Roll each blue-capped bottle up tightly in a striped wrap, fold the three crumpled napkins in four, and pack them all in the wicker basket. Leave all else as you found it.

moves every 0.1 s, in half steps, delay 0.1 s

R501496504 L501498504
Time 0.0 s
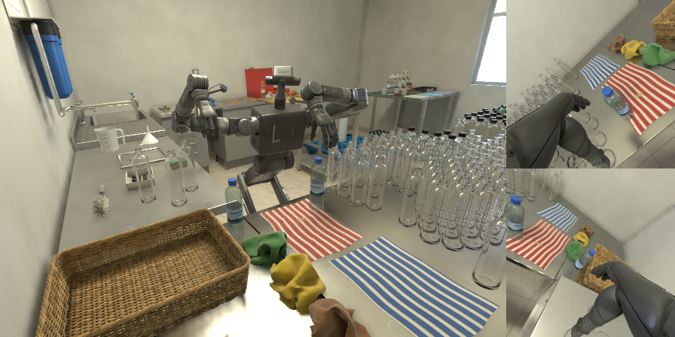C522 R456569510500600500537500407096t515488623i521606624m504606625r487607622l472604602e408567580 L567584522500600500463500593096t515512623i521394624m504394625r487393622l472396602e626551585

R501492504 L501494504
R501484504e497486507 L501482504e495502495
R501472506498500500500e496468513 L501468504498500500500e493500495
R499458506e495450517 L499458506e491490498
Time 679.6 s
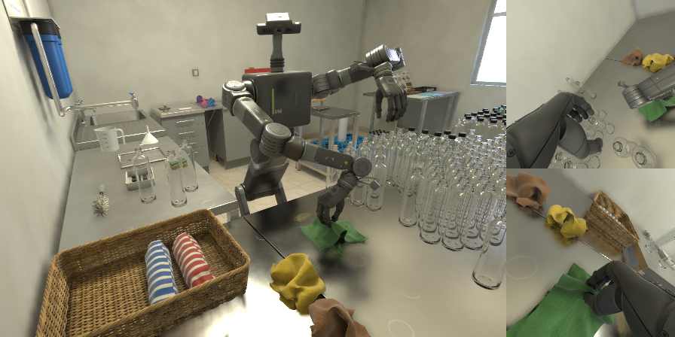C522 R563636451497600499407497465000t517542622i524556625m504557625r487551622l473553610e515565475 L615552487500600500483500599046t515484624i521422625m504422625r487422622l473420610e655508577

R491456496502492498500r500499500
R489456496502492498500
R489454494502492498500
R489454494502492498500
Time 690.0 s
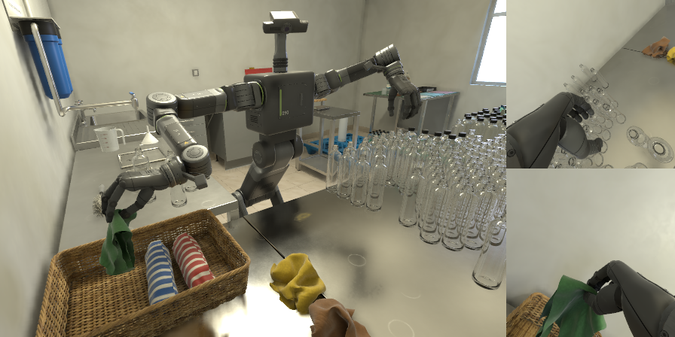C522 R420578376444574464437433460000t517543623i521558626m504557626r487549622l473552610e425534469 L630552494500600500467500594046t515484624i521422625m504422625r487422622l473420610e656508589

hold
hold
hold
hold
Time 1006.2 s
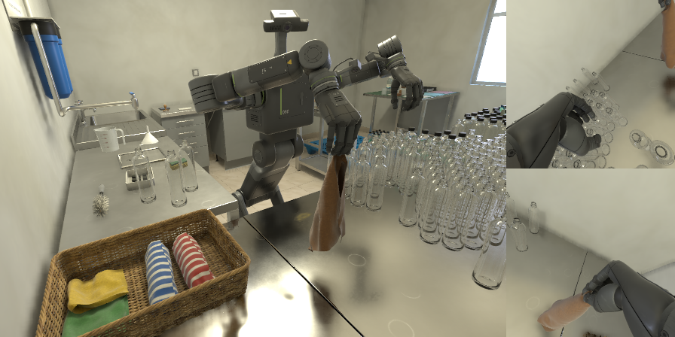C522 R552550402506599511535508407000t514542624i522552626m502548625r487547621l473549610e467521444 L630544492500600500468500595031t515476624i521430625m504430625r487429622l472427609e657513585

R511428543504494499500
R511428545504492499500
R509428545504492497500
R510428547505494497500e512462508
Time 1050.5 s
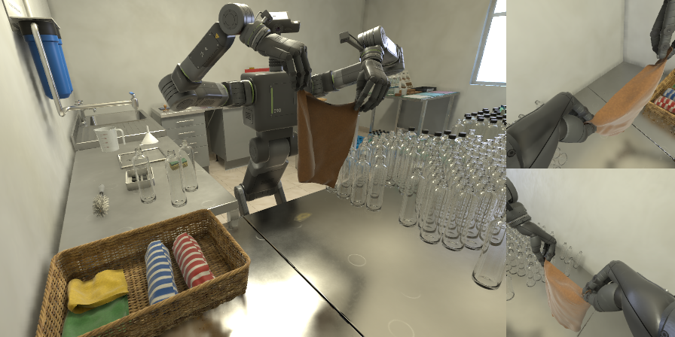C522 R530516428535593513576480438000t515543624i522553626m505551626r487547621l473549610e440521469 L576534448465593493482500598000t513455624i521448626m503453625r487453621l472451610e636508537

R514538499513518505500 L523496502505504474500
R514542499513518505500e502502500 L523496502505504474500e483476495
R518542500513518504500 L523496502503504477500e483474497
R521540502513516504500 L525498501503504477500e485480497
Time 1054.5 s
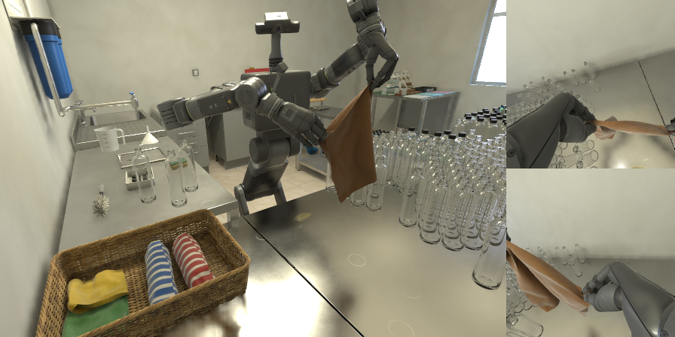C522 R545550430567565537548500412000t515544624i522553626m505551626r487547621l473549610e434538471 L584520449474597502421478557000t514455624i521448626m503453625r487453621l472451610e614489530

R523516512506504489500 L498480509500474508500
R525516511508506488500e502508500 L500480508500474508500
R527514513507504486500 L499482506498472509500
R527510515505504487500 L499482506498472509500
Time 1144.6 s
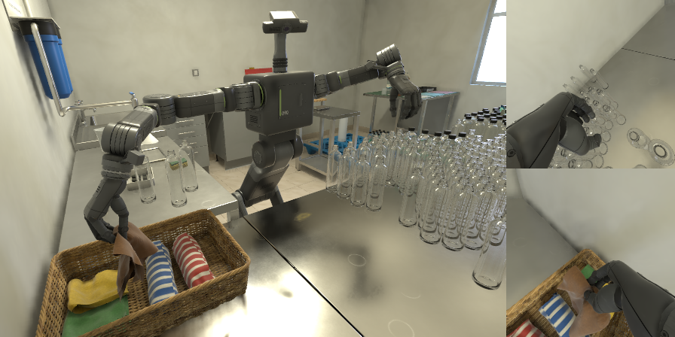C522 R423589377524597504432520430000t518547622i526556626m505553624r487549622l473551609e422534472 L630552492500600500467500595030t515476625i521431625m504431625r487430622l472428610e657515586

R595472526501486504500
R595476526501486504500
R595480526501486504500
R597482525501484504500
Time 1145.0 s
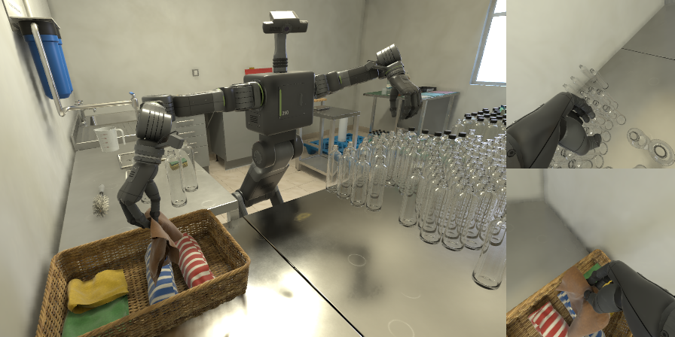C522 R440584382520598507438518424000t518547622i526556626m505553624r487549622l473551609e421534473 L630552492500600500467500595030t515476625i521431625m504431625r487430622l472428610e658515586

R595484526501484504500
R595482528501484504500
R596482530499482504500
R594480530499480504500
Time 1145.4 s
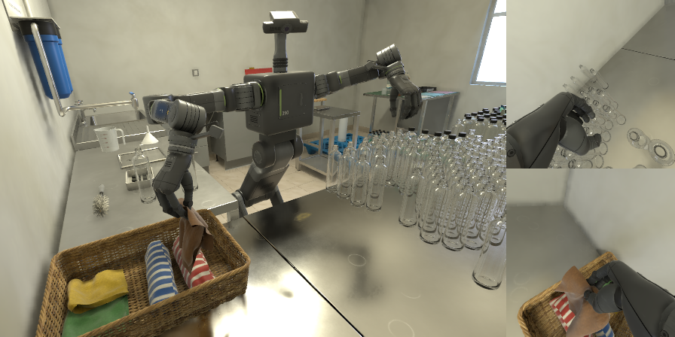C522 R459581387517598509446517418000t518547622i526556626m505553624r487549622l473551609e423534471 L630552492500600500467500595030t515476625i521431625m504431625r487430622l472428610e657515586

R594478532499480504500
R593474534497478505500
R589470535496474503500e517488482 Le500502500
R587468537496472503500
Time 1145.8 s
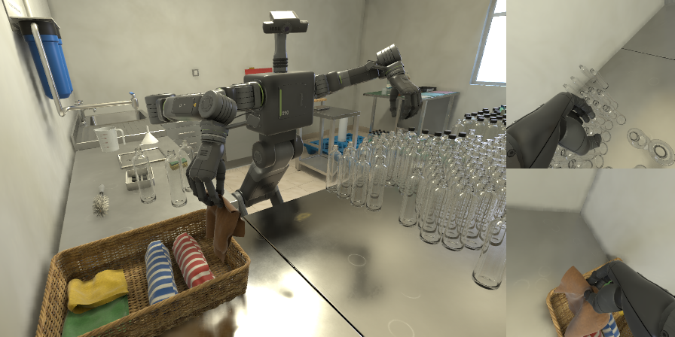C522 R478577393512599509457513411000t517547622i526556626m505553624r487549622l473551609e426533467 L630552492500600500467500595030t515476625i521431625m504431625r487430622l472428610e657515586

R585466538496470503500
R582468541495468503500
R577468539494466501500
R571468539496466501500
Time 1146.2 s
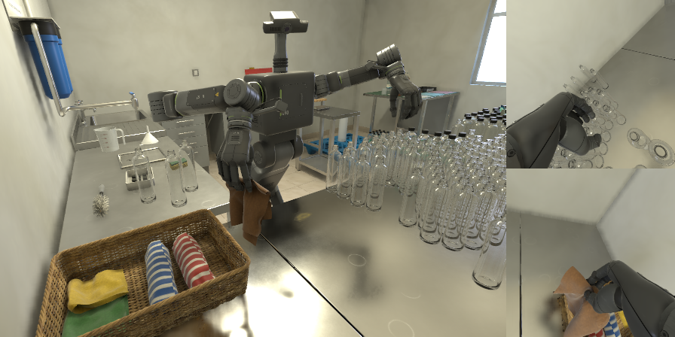C522 R494571400508599508476510403000t517547622i526555626m505553624r487549622l473551609e430531463 L630552492500600500467500595030t515476625i521431625m504431625r487430622l472428610e658515586

R567468538496466503500
R560468537495466503500i494483493
R556470536494466501500
R552470534496466501500
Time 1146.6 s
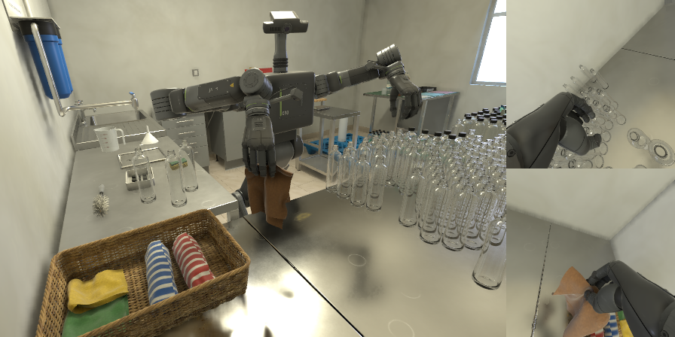C522 R508565407504600506499506400000t517547621i525555626m505553624r487549622l473551609e434529460 L630552492500600500467500595030t515476625i521431625m504431625r487430622l472428610e658515586

R549472533496466503500i497482492
R546472534495466503500e514486491
R544474534494468501500m500493497e509486494
R539474531496468501500i493484493e505484497
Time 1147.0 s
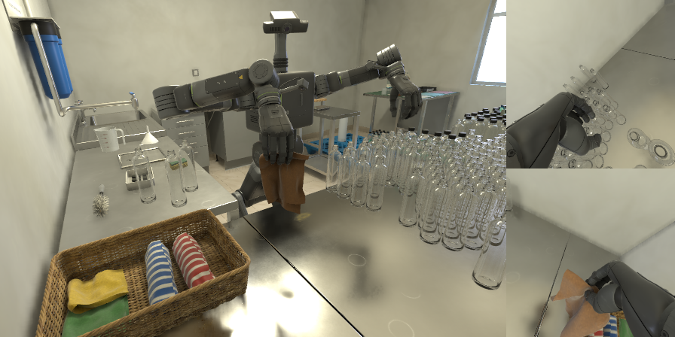C522 R518560414501600503523503403000t517547622i526555626m505554625r487549622l473551609e437527458 L630552492500600500467500595030t515476625i521431625m504431625r487430622l472428610e658515586

R532476528496472501500i493484493e507488496
R523480522496478501500e507494496
R518484517498484500500i498482492 Lt500501500i500499500m500499500l500499500
R513488514500486500500 L500496498498502502500
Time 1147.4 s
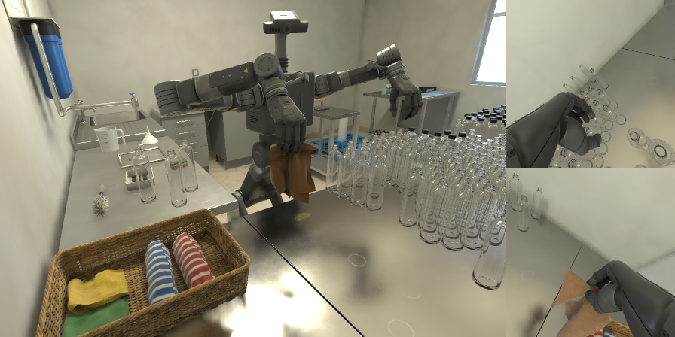C522 R524555419500600500541500409000t515548621i523555626m504553625r487549622l473551609e438525457 L630552492500600500467500595030t515476625i521431625m504431625r487430622l472428610e658515586

R511490514500486498500 L499496496497504505500i500499500m500499500r500499500l500498500
R513488516498482498500i494484493 L498494492498506509500t500501500i500499500m500499500
R514486520496478499500 L496494491498506511500
R511488516498484500500 L496494493498504509500
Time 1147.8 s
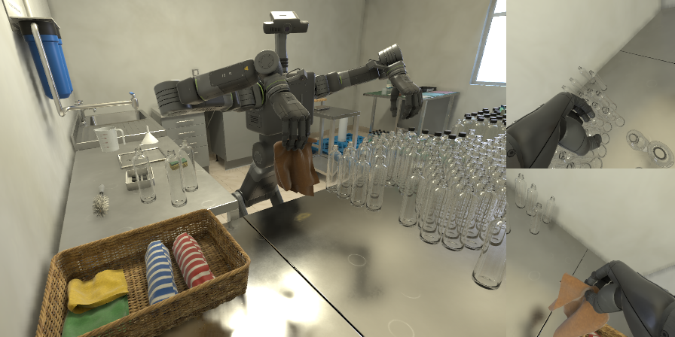C522 R527553421501600499551499414000t516548621i526554626m504554625r487549622l473551609e438525457 L630551491497600499470500595033t515477624i521429625m504429625r487429622l472427610e658516586

hold
hold
hold
hold
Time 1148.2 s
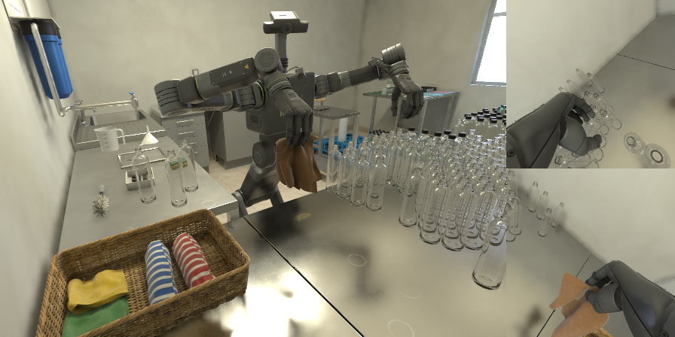C522 R528552423500600499557498418000t515548621i525555626m504554625r487549622l473551609e439524457 L630551490493600498471500596033t515477624i521429625m504429625r487429622l472426610e658516586

hold
L503500504
R502498502
hold
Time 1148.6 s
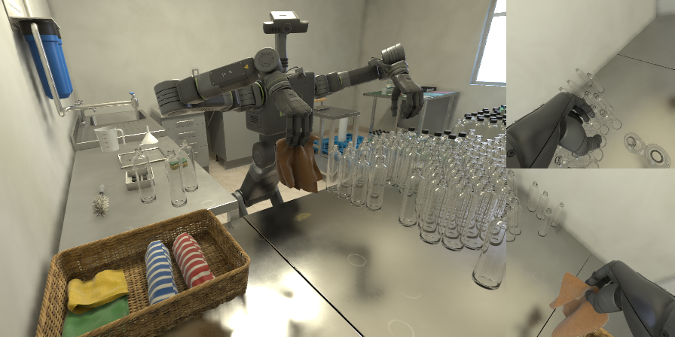C522 R528552423501600499557499418000t515548621i525555626m504554625r487549622l473551609e439524457 L630551490493600498471500596033t515477624i521429625m504429625r487429622l472426610e658516586

hold
hold
hold
R509492513498486498500 L497494495497506505500t500501500i500499500m500499500r500499500l500499500
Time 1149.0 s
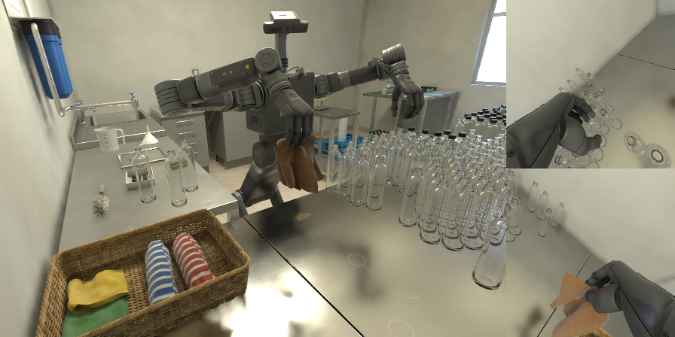C522 R529552423501600499557499418000t515548621i525555626m504554625r487549622l473551609e439524457 L630551490493600498471500596033t515477624i521429625m504429625r487429622l472426610e658517586

R517484523496474499500 L495490487496510511500t500502500i500498500m500498500r500497500l500498500
R522478528496466499500 L495490485495510515500
R522478528495466497500 L494490483495510517500t500502500i500498500m500498500l500498500
R522480528495466497500 L494490483495510517500t500502500
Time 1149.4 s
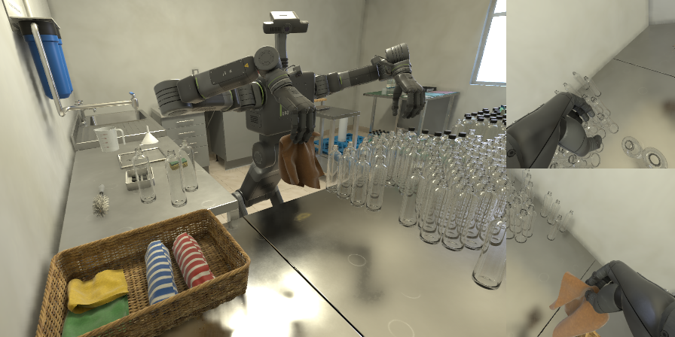C522 R531550426502600497568497427000t515548621i525554626m504554625r487549622l473551609e439524457 L629550488487599497476500597036t515479624i521427625m504427625r487426622l472425610e658518585

R522480528495466497500 L493488483495510517500t500503500i500498500m500498500r501498500l500498500
R522478530498466498500 L491490484495510517500t500502500
R520480529498468498500 L490488482495512517500t500502500i500498500m500498500r500498500l500498500
R520480531498466498500i495484493 L488488482495512517500
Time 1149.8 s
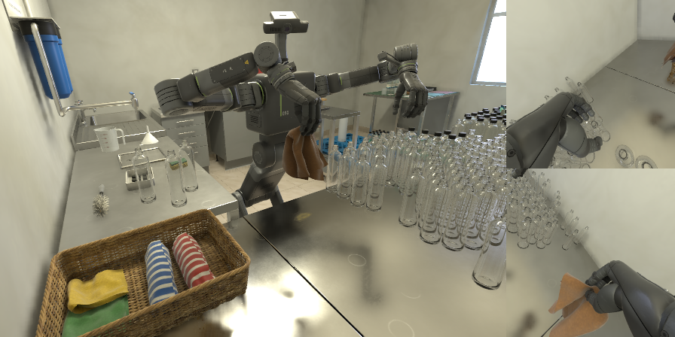C522 R536546432504600495583494445000t515548621i525554626m504554625r487549622l473551609e439524456 L627548484475597495483500599041t515481624i521425625m504425625r488425622l472423610e658520584

R520480531497466496500 L488490482498510519500t500502500i500498500m500498500r500498500l500498500
R520480531497466496500 L489490484498510519500
R520480531497468496500 L486490482498512519500t500502500i500498500m500498500r500498500l500498500e498502482
R520482531498466498500i497483492e511490494 L486488482498512519500r500498500e498502482
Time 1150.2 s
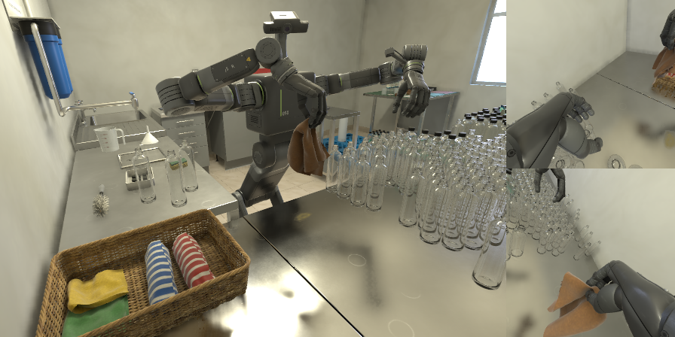C522 R540542437507600494593491466000t514548621i523554626m504554625r487549622l473551609e441523455 L624546480463593496491501600045t515483624i521423625m504423625r488423622l472421610e659522580

R520482531498466498500 L484488483500510518500t500502500i500498500m500498500r500498500l500498500e499510476
R518480531497466496500 L485488485500510518500t500502500r500498500e499512474
R518482531499468496500i493485493 L483490485500512520500t500503500i500498500m500498500r500498500l500498499
R518484531499468496500 L482490483502512520500i500498500m500498500r500498500l500498499
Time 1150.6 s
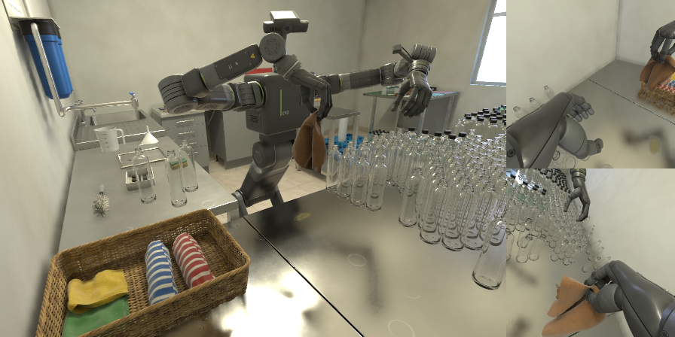C522 R545539443510599494599489489000t515548621i527553625m504554625r487549622l473551609e444521454 L621544476451587499499501600049t514485624i521421625m504421625r488420622l472419610e658523575

R518484531499466496500t504521489 L480488484502512520500t501502500i500498500m500498500r500498500l500498500
R517486531499466496500i500483492 L480488484502512520500t501502500i500498500m500498500r500498500l500498500
R514484530500466498500 L479490486502512520500t500502500i500498500m500498500r500498500l500498500
R514484530500466498500i499482492 L479490486504512520500t500503500i500498500m500498500r500498500l500498500
